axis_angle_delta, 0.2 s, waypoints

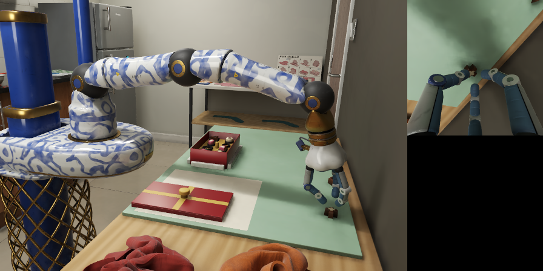R 770 -83 59, 25 11 -96, 95 13 27, 26, tips 0 -21 146, 18 11 147, -19 10 147. Base. Camera 673 -863 424, -27 92 -29, 96 29 2

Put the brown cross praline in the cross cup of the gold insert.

position: -0.1 -0.1 -0.2; rotation: -0.62 -0.16 0.77 0.9; gripper: 3.6; thumb: 0.0 -0.6 0.0; index: 0.5 0.2 0.0; middle: -0.4 0.3 0.0
base: 0.0 0.0 0.0
